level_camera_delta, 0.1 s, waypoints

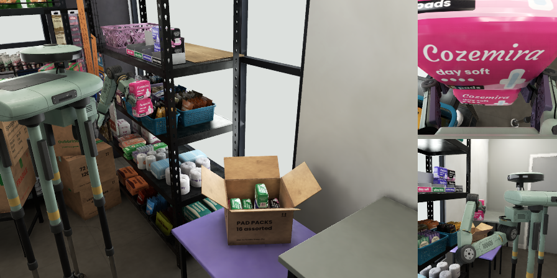R -350 506 1671, 65 46 -60, -68 0 -74, 87. Base. Camera 1641, -1 40 92, 100 2 0

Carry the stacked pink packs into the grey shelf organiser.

R500500500500498500499 B504509500
